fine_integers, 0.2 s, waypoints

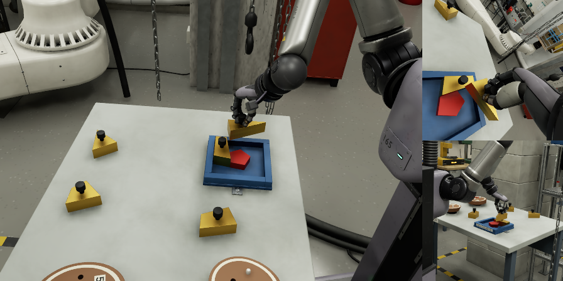R 374 -214 105, 3 -1 -100, 41 -91 2, 7, tips 12 29 104, 21 49 105, 5 48 105, -8 32 50. Base. Camera 596 491 637, -16 -76 -63, -98 18 4
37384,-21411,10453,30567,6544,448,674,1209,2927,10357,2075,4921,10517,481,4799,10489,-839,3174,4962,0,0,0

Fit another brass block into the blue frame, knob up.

37362,-21462,8145,30554,6423,433,0,1478,4325,9822,1882,4133,10232,445,4197,10112,-840,3166,4960,-9,4,1
